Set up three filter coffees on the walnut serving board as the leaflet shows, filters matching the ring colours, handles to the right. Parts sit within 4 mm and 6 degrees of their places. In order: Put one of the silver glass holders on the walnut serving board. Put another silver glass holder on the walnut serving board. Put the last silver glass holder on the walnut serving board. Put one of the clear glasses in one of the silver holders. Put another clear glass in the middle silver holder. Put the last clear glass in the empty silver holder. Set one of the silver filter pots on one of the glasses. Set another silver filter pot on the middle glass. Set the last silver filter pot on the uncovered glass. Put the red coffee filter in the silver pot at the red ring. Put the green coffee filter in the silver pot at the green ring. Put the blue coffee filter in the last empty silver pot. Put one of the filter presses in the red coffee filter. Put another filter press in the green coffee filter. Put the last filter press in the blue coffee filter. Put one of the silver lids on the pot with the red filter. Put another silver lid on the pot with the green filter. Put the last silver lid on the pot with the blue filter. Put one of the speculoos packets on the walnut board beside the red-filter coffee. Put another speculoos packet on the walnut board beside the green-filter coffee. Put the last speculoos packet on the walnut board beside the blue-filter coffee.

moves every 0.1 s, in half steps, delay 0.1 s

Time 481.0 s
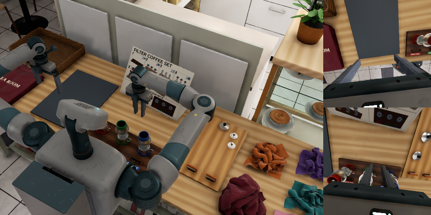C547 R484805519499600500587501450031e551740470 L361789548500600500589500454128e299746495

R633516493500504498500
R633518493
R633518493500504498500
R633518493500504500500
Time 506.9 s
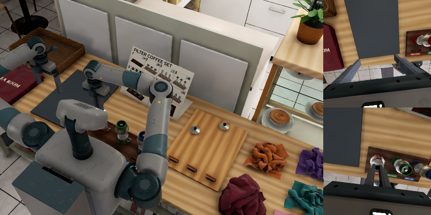C547 R429801520500600500589500454014e507735485 L361789548500600500589500454128e300746495

R503510496
R503508496
R503504496500500500514
hold
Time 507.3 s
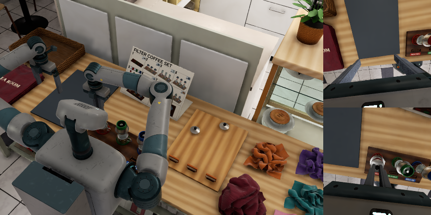C547 R429803520500600500589500454014e507736485 L361789548500600500589500454128e300746495

hold
hold
R500496498
R500482498
R505466497
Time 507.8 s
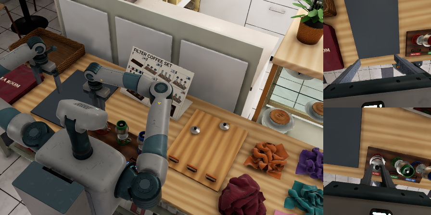C547 R429804520500600500589500454028e507736485 L361789548500600500589500454128e300746495

R531450497
R563448499
R596464499
R614486498500500500507
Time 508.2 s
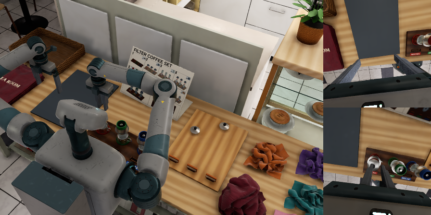C547 R436796521500600500589500454028e511732484 L361789548500600500589500454128e300746495

R622504500
R624514500
R622520500
R622524500
